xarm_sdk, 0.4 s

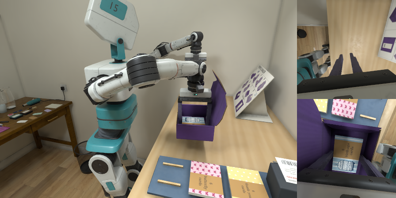R 460 -161 107, 0 1 -100, -100 5 0, 109. L 490 245 220, -1 0 -100, 100 0 -1, 29. Base. Camera 383 -880 498, -17 92 -35, 99 16 -4
right.set_servo_cartesian([459.6, -160.7, 107.1, -179.8, 0.5, -92.8])
right.set_gripper_position(724)
left.set_servo_cartesian([490.5, 245.1, 220.3, -179.7, 0.2, 90.0])
left.set_gripper_position(192)
base.move(0.0, 0.0, 0.0)

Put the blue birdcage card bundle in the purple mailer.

right.set_servo_cartesian([469.2, -250.8, 108.6, -179.9, 0.1, -94.6])
right.set_gripper_position(734)
left.set_servo_cartesian([490.4, 245.1, 220.8, -179.7, 0.2, 90.0])
base.move(0.0, -0.1, 0.0)
